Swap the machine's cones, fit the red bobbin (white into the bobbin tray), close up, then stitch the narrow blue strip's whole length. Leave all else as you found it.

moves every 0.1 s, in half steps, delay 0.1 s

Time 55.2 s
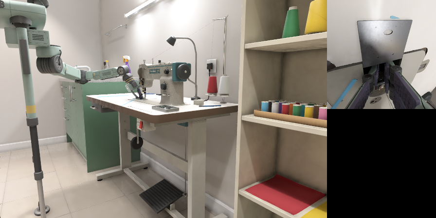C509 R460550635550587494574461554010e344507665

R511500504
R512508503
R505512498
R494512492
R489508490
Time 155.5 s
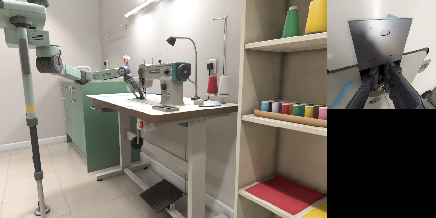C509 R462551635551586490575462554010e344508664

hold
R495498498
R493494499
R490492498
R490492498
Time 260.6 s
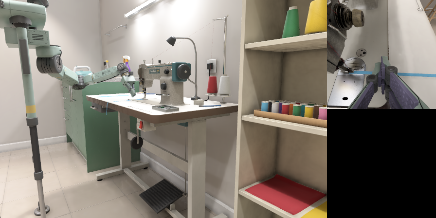C509 R449535621539570440419494441000e339517662

R463442584471468528500
R476440583469466534540
R509440568466468537540
R542438554465468540540
R571440536466470542540
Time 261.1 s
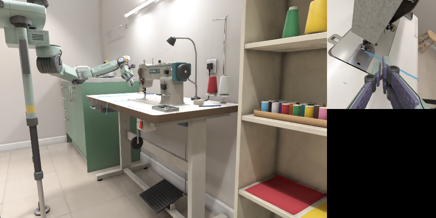C509 R445518642538563432448454428007e335507665

R589444524466472542539
R596446518468474541500
R594448519470474540500
R586452516472476535500
R576460514476480530500
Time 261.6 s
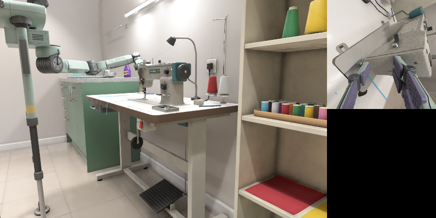C509 R468503649533554423490421440050e364491662

R573466507478480529500
R570480486481482526500
R561498466485486520500
R542516453491492510500
R524528446
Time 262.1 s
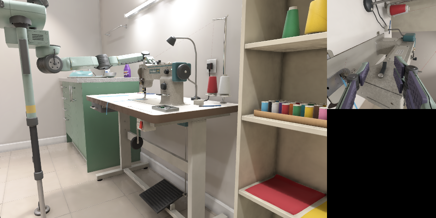C509 R486498645533547418517412456050e391481645

R514534443
R510536445
R504536461
R497536479505500502500
R492536497516500506500
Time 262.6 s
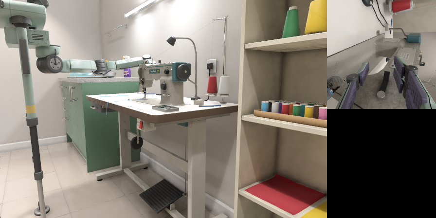C509 R488506633533547418518412456050e385490651

R491534510526500510500
R487534519530500513500
R485526524530500513500
R483520525527500512500
R485514524524502509500
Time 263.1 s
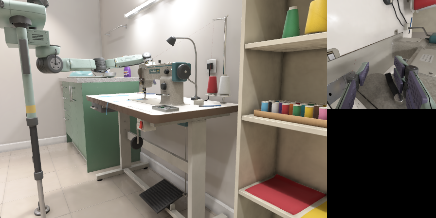C509 R486514636528567432526426438050e383486652

R489508516
R499504507
R513500505
R525492511499500498500
R521478521
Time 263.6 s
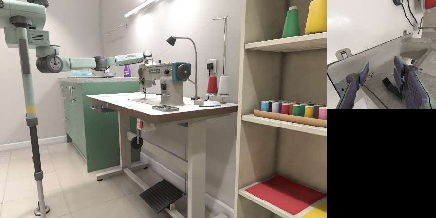C509 R486515639526573437528432432050e384483651

R506464532
R489448544
R483448545
R490468526
hold
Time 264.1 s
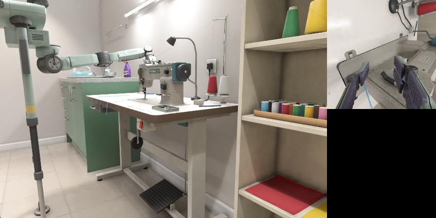C509 R486504649527573437528431433050e392476644

hold
hold
R470502535501502497460
R441502564502502495460
R434502549504502489460
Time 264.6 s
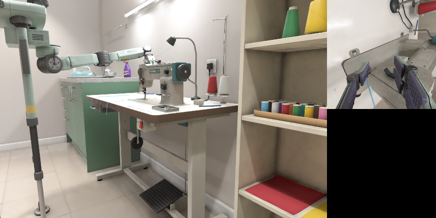C509 R482504654527573437526432432047e391475644

R444502512506504484460
R447504495507506482464
R445504494509506481500
R429504488511508475500
R412508480514510467500
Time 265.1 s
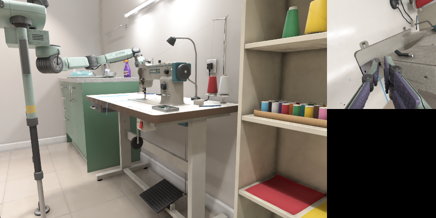C509 R466505657536573441512434426005e364480661

R404508466520512462500
R407512454525512463500
R417516436533512466500
R427518421539512469500
R443520412541512475500
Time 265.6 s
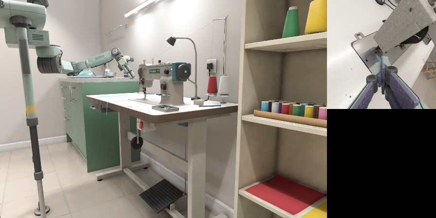C509 R442508644555571455485455412000e325492667

R452522408542510477500
R456522406543510479500
R456520406543510479500
R470514432530506484500
R488506473
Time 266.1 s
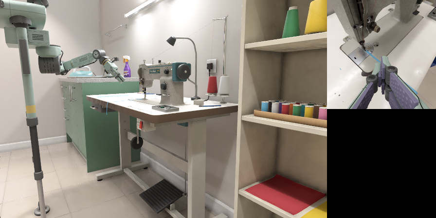C509 R429513619567571479472498404000e306490663

R498502496500502500500
hold
hold
B498498500
B494493500
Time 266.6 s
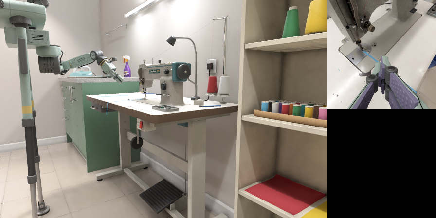C509 R428514618568570480471500404000e305489663

B488486500
B483479501
B479473501
R500500500 B476469501
B472465500
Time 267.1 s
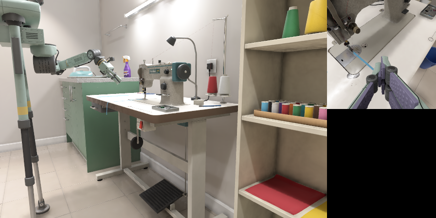C509 R427514605568570479471500404000e303490652

B470462501
B468460501
B468460501
B467459501
B468460501
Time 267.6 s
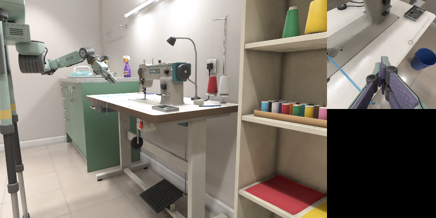C509 R424514579568570480472500404000e300490626

B470462501
B474467500
B477471500
B480475501
B484480501
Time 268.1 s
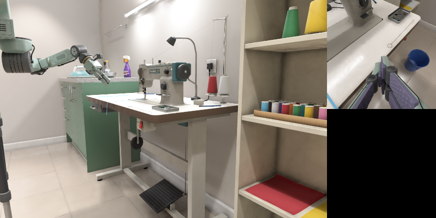C509 R422514555568570480472500404000e298490601

B489487500
B495493500
hold
hold
hold
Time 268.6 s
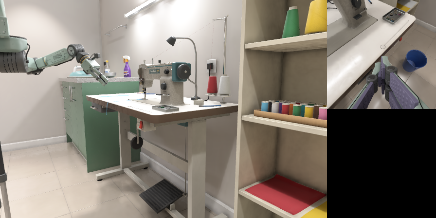C509 R421514549568571480472500404000e297490593

hold
hold
hold
R500504500
R500510500e500510500
R500516500e500516500
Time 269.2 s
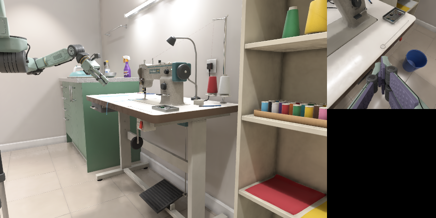C509 R421514549568570480472500404000e297490593

R500522500e500522500
R500528500e500528500
R500534500e500534500
R500540500e500538500
R500546500e500544500
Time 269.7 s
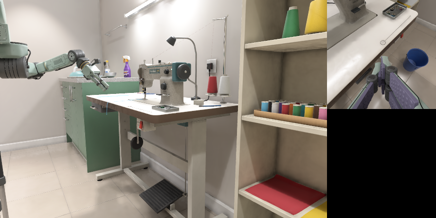C509 R421522549568570480472500404000e297497593

R500550500e500548500
R500550500e500548500
R500546500e500546500
R500544500e500544500
R500546500e500544500
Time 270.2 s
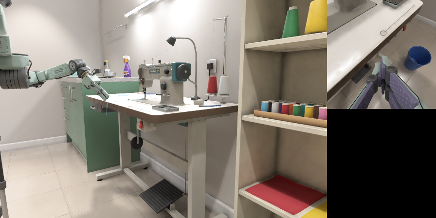C509 R421535549568570480472500404000e297509593

R500542500e500544500
R500534500e501536502
R500538500e500538500
R500538500e500538500
R500538500e500538500
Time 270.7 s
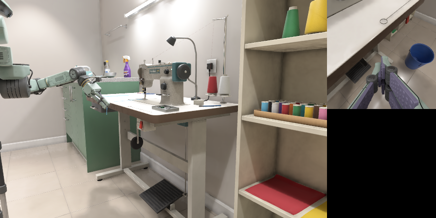C509 R421547549568570480472500404000e297521593

R500538500e500538500
R500536500e500536500
R500532500e500532500
R500530500e498532501
R500534500e500534500
